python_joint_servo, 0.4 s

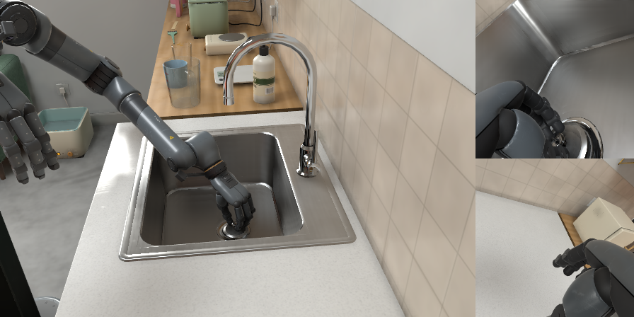R joints 84 48 -55 109 -117 96 -108, 500 10 1180, 0 0 -100, 100 0 0, 96, tips 17 -13 122, 29 106 124, 6 107 125, -18 107 121. L joints -8 48 -17 84 40 -24 10, 493 479 737, 9 0 -100, -100 -1 -9, 16, tips 16 -30 124, 25 -64 125, 6 -62 125, -13 -57 121. Torso joints 729. Camera 1140 -226 1519, -57 64 -52, 76 65 -4
right.servo_j([1.458, 0.836, -0.954, 1.896, -2.050, 1.672, -1.880])
right.gripper.move(0.096)
right.move_thumb(0.017, -0.013, 0.122)
right.move_index(0.029, 0.106, 0.124)
right.move_middle(0.006, 0.107, 0.125)
right.move_ring(-0.018, 0.107, 0.121)
left.servo_j([-0.139, 0.844, -0.289, 1.460, 0.693, -0.422, 0.183])
left.gripper.move(0.016)
left.move_thumb(0.016, -0.030, 0.124)
left.move_index(0.025, -0.064, 0.125)
left.move_middle(0.006, -0.062, 0.125)
left.move_ring(-0.013, -0.057, 0.121)
torso.move(0.729)

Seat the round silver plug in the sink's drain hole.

right.servo_j([1.458, 0.836, -0.953, 1.897, -2.050, 1.672, -1.880])
left.servo_j([-0.191, 0.888, -0.240, 1.571, 0.684, -0.480, 0.227])
left.gripper.move(0.046)
left.move_thumb(0.017, -0.014, 0.124)
left.move_index(0.026, -0.081, 0.125)
left.move_middle(0.006, -0.079, 0.125)
left.move_ring(-0.015, -0.074, 0.121)
